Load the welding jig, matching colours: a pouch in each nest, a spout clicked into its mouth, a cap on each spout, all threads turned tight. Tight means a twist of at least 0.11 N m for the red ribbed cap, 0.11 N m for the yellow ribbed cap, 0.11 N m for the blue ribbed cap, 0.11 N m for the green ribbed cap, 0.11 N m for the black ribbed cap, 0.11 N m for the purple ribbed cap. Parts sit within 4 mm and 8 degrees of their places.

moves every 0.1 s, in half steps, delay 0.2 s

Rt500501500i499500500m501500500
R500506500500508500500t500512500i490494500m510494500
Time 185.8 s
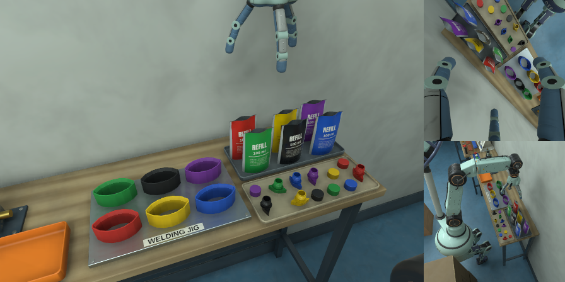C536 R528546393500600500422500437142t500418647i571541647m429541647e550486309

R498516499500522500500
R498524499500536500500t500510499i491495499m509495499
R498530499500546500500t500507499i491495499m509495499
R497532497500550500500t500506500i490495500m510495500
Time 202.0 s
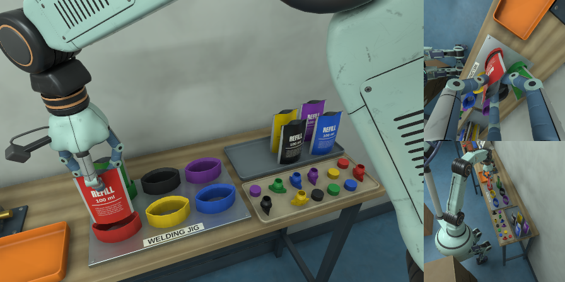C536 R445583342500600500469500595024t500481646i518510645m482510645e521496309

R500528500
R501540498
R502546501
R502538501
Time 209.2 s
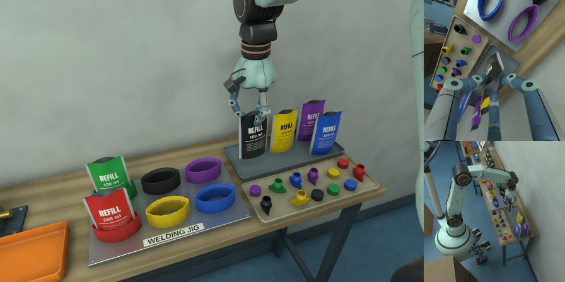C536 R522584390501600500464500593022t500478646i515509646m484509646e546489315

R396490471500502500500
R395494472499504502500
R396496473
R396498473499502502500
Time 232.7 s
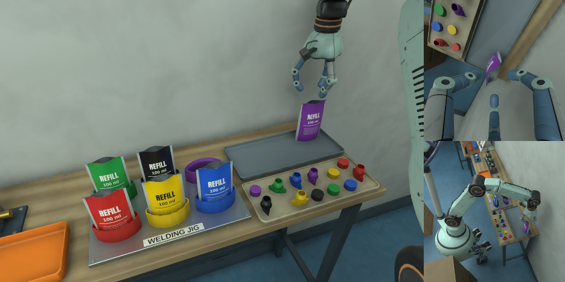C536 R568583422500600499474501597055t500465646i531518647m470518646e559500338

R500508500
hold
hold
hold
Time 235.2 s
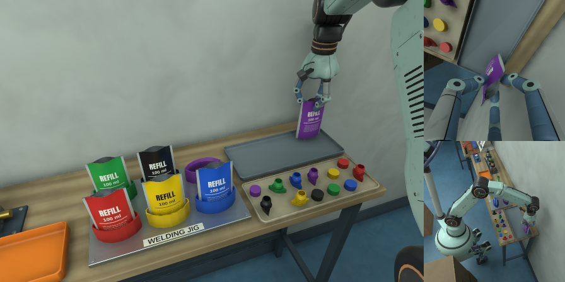C536 R569594422500600500475500597024t500480647i516510646m483511645e559503342

R426482463
R410484454500498500500
R404484452
R406486453499498502500
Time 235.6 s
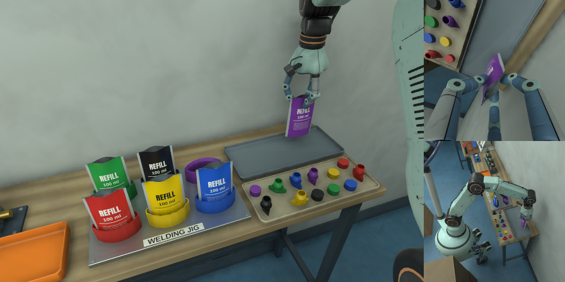C536 R556589416501600500474500597023t500480647i516510646m483510646e555499336

R403486453499498502500
R404486452
R404486452500498500500
R406486453
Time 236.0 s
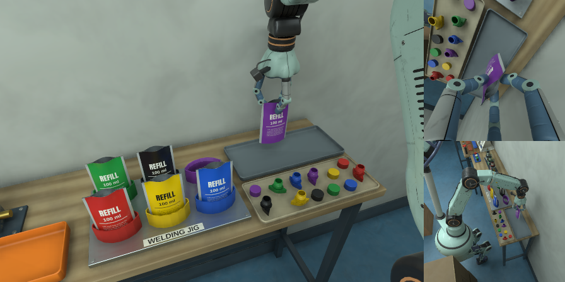C536 R535586405501600500473500596023t500480647i516509646m483510646e549494327

R404486452499498502500
R404486452499496502500
R404486452i497495497m502497498
R407486454
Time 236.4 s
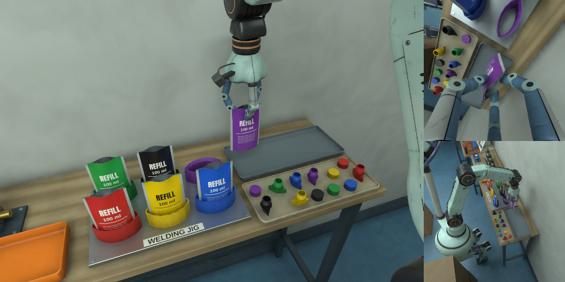C536 R515583395501600500472500596023t500480647i516509646m483510646e544491320

R410488457499498502500
R422492462
R450504475i497495498m501497499
R476516487
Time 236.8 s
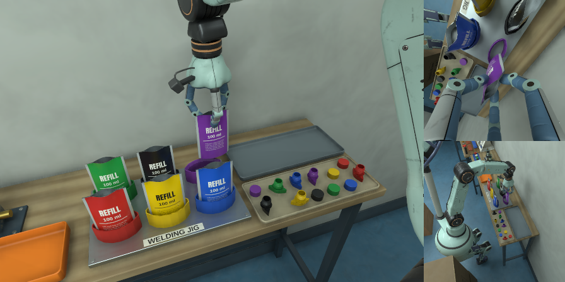C536 R495581385501600500470500595023t500480647i517509646m483510645e540491316

R493514496
hold
hold
hold
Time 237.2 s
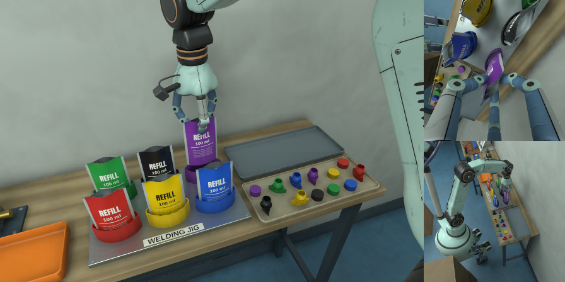C536 R490583382501600500470500595023t500480647i517509646m483510645e538492317

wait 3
R502508501497502500500
R500516503493504499500
R500524503
R499530502498500499500
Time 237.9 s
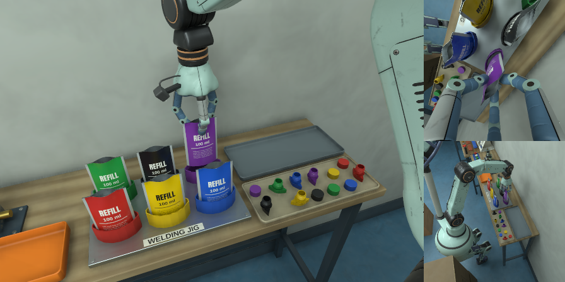C536 R490584382500600498471502596023t500480647i517509646m483510645e537492317

R501540498
R501546498
R500536500
R500524500
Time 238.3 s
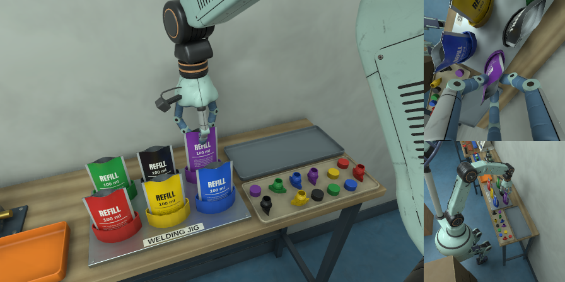C536 R490591383501600496471504596023t500480647i517509646m483510645e535494320

R500512500
hold
hold
hold
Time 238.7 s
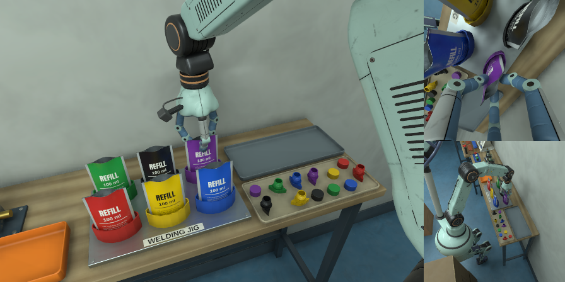C536 R490596383501600496471504596023t500480647i517509646m483510645e534495322

Rt500504499i499498500m500498500
R500502500t500501500i499500500m501500500
R500500500t500498500i502501500m498501500
R500496500t500496500i504502500m496502500
R500476500t500492499i507503500m493504500
R503454500i506503500
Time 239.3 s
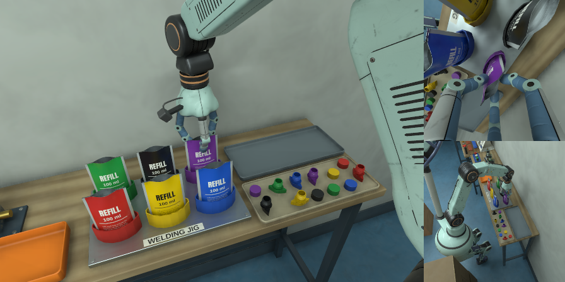C536 R490596383501600497471504596025t500479647i517510646m483511646e534495322

R512444495500502500500t500496500m497502501
R526444488500506500500t500499500
R552464476500510500500i501501501
R576490468501512498500
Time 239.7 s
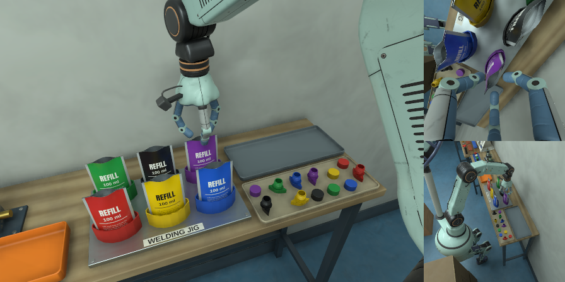C536 R490589383501600497471504596039t500472646i523513646m477514646e537493319

R587514461501514498500
R588528460502514501500
R588536460502514501500
R589542461501514498500
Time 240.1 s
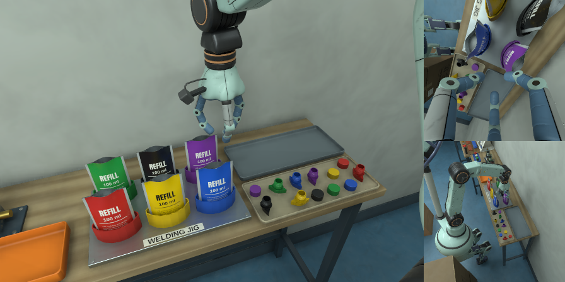C536 R506584376501600498480503598040t500472646i525514647m476514646e545487309

R585544463501512498500
R584542461501512498500
R587542461501514498500
R584542464501514498500
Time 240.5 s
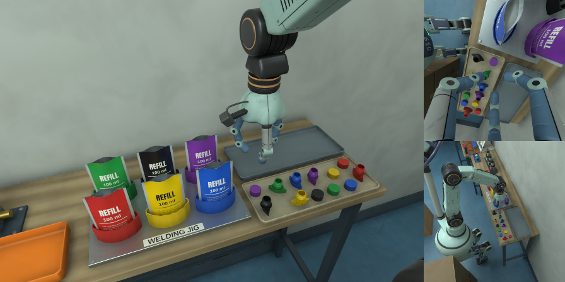C536 R524593367500600499490501599040t500472646i525514647m476514647e551484301

R573540468501512498500
R559538472501512498500
R536538483
R514536493498504499500
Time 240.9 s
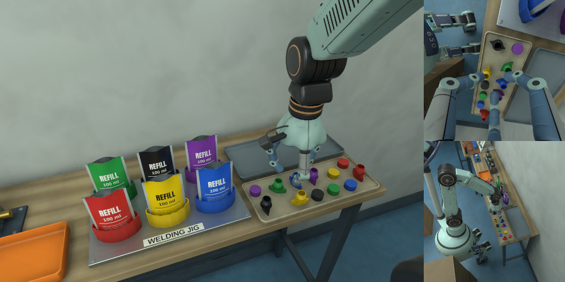C536 R540601361500600500499500600040t500472646i525514647m476514647e553482296

R502522501
R499508502
hold
hold
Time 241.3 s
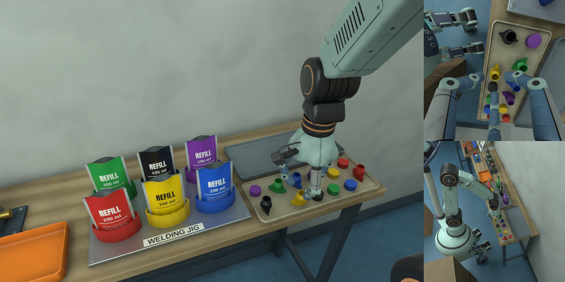C536 R547609357500600500504500600040t500472646i525514647m476514647e553483300

R500500500
hold
hold
R500518500t500505500i495497500m504497500
R499536502
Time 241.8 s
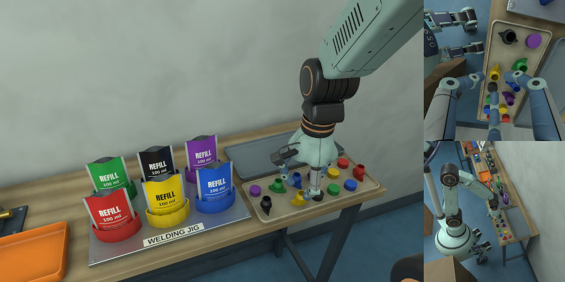C536 R547610358500600500504500600040t500472646i525514647m476514647e553483300

R499536502t500505500i495497500m504497500
R500526500t500505500i495497500m504498500
Rt500505500i495497500m504498500
R500504500t500505500i495497500m504498500
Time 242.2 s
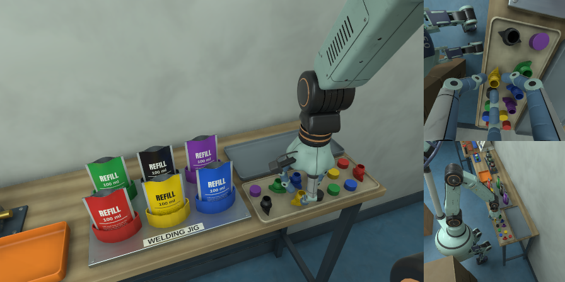C536 R547616358500600499504501600030t500477646i520511647m480511647e552485305

Rt500505500i495497499m504498500
Rt500505500i495497499m504498500
Rt500499500i499500500m502499500
Rt500511495i485492492m514492492
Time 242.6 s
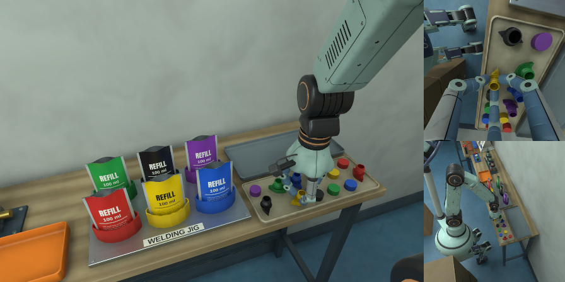C536 R547617358500600500504500600019t500483647i515508647m484509647e551485306

Rt500522487i472484479m527484480
Rt500526484i468482474m531482475
Rt500521488i474485481m525485482
hold
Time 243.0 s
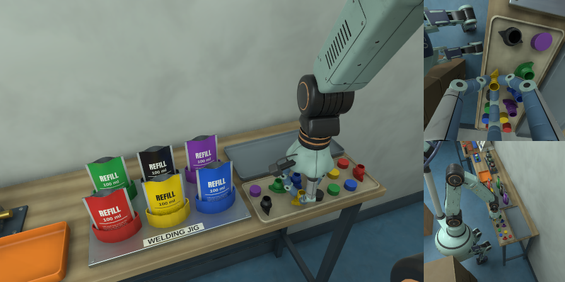C536 R547617358500600500504500600015t500485646i513507646m486508646e551485306

R500496500
R500480500
R494462500
R473450498
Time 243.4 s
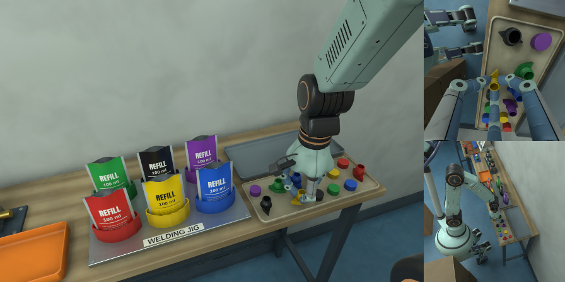C536 R547617358500600500504500600015t500485646i513507646m486508646e551485306

R449444495500498500500
R431442494500496500500t500521487i473484479m527484480
R422440493500494500500t500524485i470482476m530482477
R418440490500494500500t500527483i467481472m532481473
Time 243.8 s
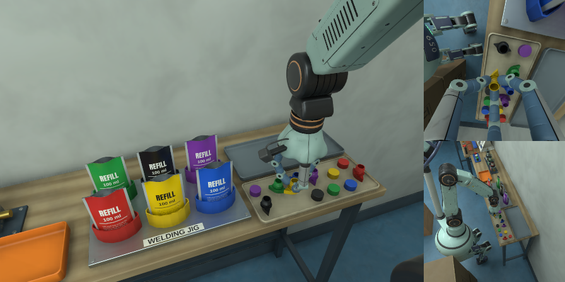C536 R539605357500600500503500600015t500485646i513507646m486508646e553483297

R420442492499494502500t500528482i465480470m534480471
R417440492499494502500
R414440492499494502500
R413446491499494502500
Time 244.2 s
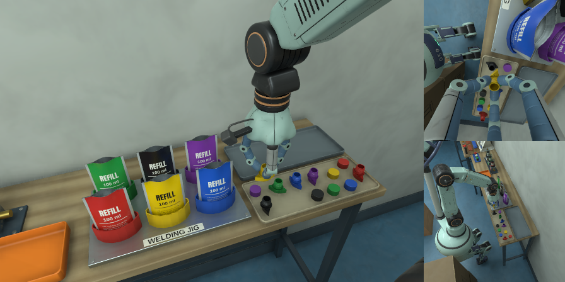C536 R524593355501600500499500600014t500485646i513507646m486508646e555482292

R412454492499494502500
R404466491499494502500
R400480490499494502500
R399492489499494502500
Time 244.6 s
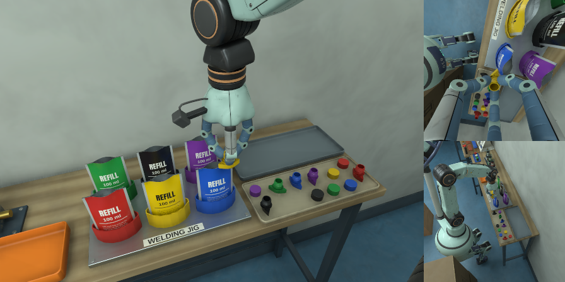C536 R502580353501600500494500600014t500485646i513507646m486508646e555482293

R399498489500494503500
R409500489502494501500
R423502491500494500500
R449512495
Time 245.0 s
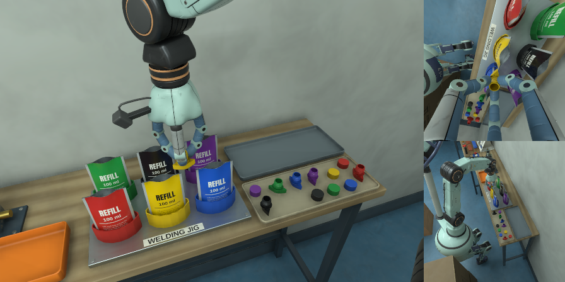C536 R481578351501600500490500599014t500485646i513507646m486508646e546485301

R477522499500498503500
R493516499
hold
hold
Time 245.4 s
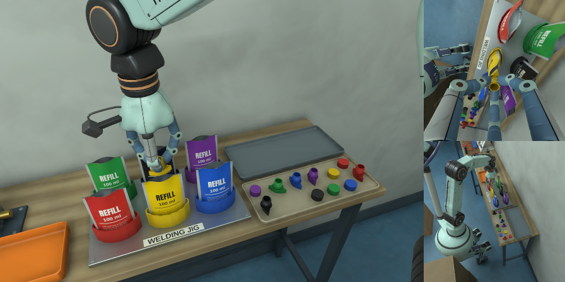C536 R471581350501600500487500599014t500485646i513507646m486508646e538488305

hold
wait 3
R501508498499506502500
R501516498499510502500
R501520498
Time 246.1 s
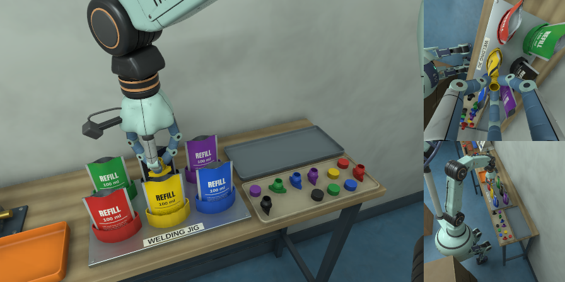C536 R471581350500600500487500599014t500485646i513507646m486508646e538488305

R500524500
R500530500
R500534500
R500534500
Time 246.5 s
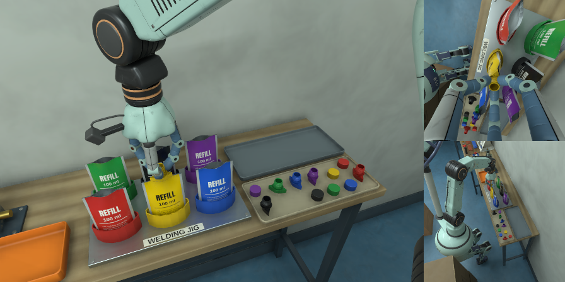C536 R471585349499600500491500600014t500485646i513507646m486508646e537488306

R500544500
R502544501
R501538498
R500520500
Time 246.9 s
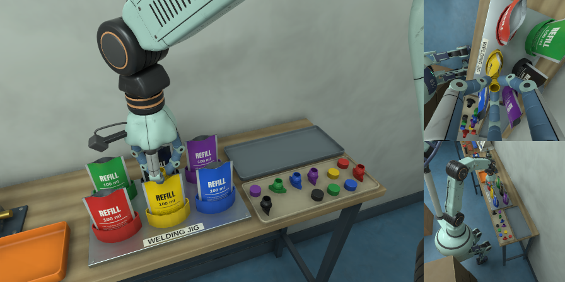C536 R471588349498600500491499600014t500486645i512508645m487508645e536488306

R500504500
R500502500
hold
hold
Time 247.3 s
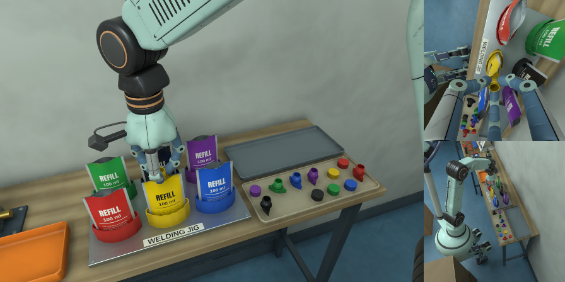C536 R471588349499600500491500600014t500486645i512507645m486508645e537488306

R500502500t500515492i480489487m519489488
Rt500499500i499500500m501500500
R500500500t500498500i502501500m498501500
Rt500496500i503502500m497502500
R500500500t500490500i509505500m492505500
R500496500t500489501i511506501m490505501
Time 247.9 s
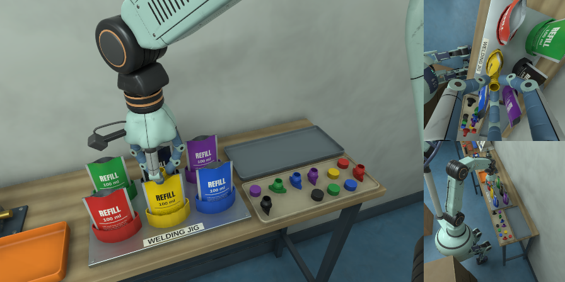C536 R471588349499600500491500600019t500483646i515509646m484509646e537488306

R500478500t500493501i508504501m494503501
R504464501
R526464507500506500500
R551472515500512500500
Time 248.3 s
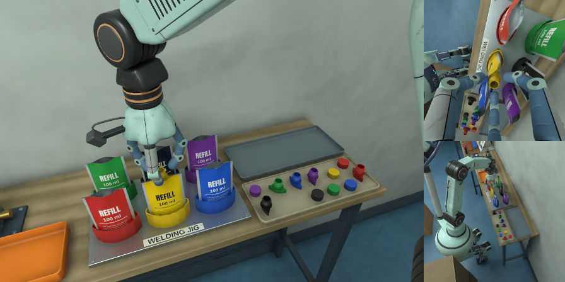C536 R471585349499600500491500600039t500473646i524514647m476514646e537488306

R575488523500520500500
R594502529500528497500
R600512528500532497500
R600516528501534498500
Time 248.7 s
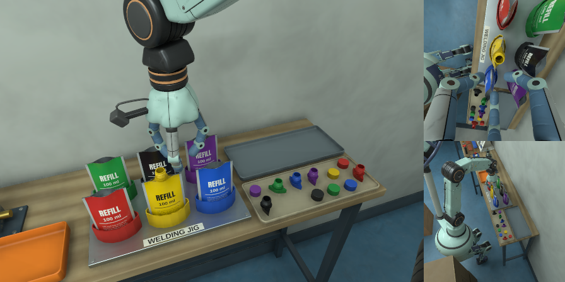C536 R484580353499600500503500600040t500472646i525514647m476514646e544485302

R600524528501534498500
R596534527498534499500
R591546526500532497500
R588554526501532498500
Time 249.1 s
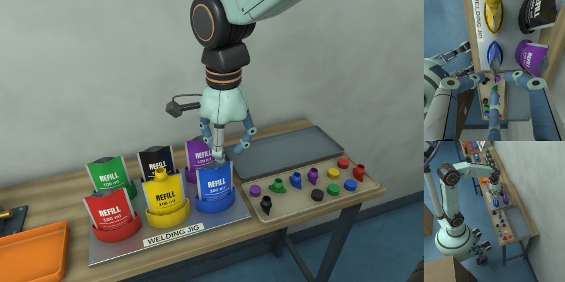C536 R503584359499600500525500597040t500472646i525514647m476514646e551483298

R585558524501534498500
R583560524501534498500
R574558522501532498500
R564556518500530497500
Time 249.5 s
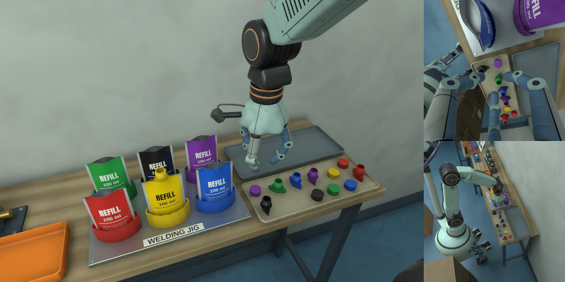C536 R523595364499600500548501588040t500473646i525514647m476514646e551483299

R539548510500520497500
R513540503501508498500
R502524501
hold
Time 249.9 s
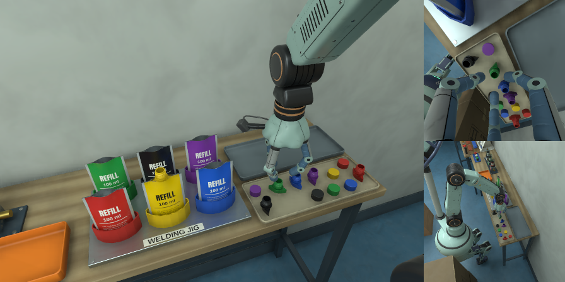C536 R536608368500600499566501575040t500473646i525514647m476514646e550485307

hold
hold
hold
R498516499500502500500t500505500i495498500m504498500
R498532499
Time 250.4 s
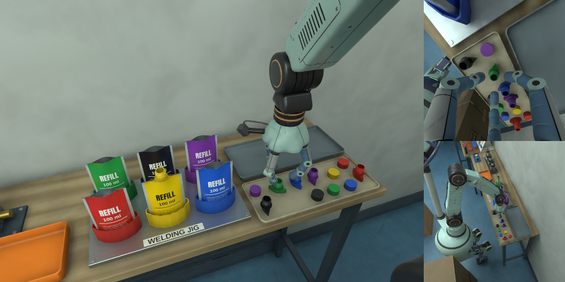C536 R536610368500600500566500575040t500473646i525514647m476514646e549486309

R498534499500502500500t500505500i495497500m504498500
R500526500t500505500i495497500m504498500
Rt500504500i495497500m504498500
R501504498t500505500i495497500m504497500
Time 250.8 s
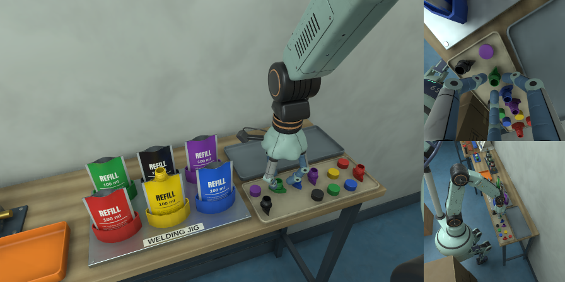C536 R536615368500600500567500574031t500477646i520512647m480512646e548487312

Rt500505500i495497500m504497500
Rt500505500i495497500m504497500
Rt500499500i499499499m504498500
Rt500511494i485491491m514492492
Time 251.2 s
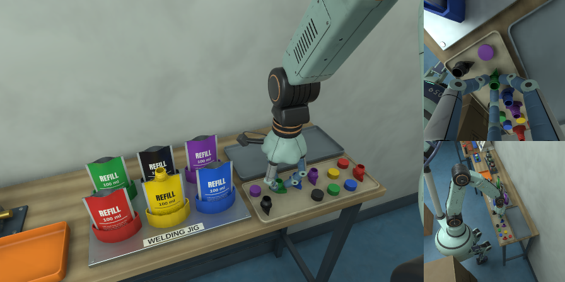C536 R536617368500600500567500574019t500483647i515509647m484509647e548488314

Rt500522487i472484479m527485481
Rt500527484i468482474m531483475
Rt500521488i473485481m525486482
hold
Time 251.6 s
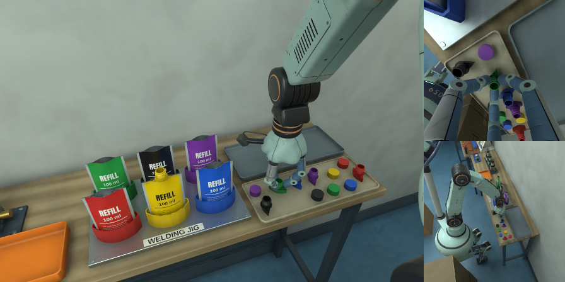C536 R536617368500600500567500574016t500484646i514508646m486508646e548488314

R500496500
R497476500i474484481
R492452501
R470432501500494500500
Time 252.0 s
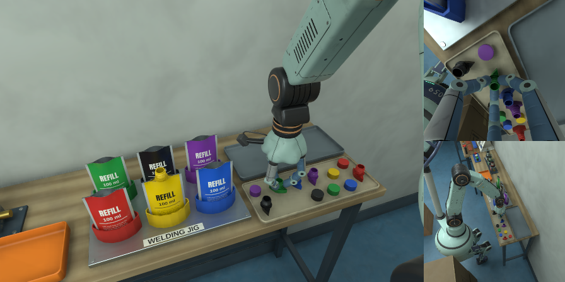C536 R536616368500600500567500574015t500485646i513508646m486508646e548488313

R448422499500488500500
R432418499500484500500t500522487i472483479m526484480
R426416500500482500500t500525485i469481475m529483476
R421418500499480502500t500527482i466480471m532481472
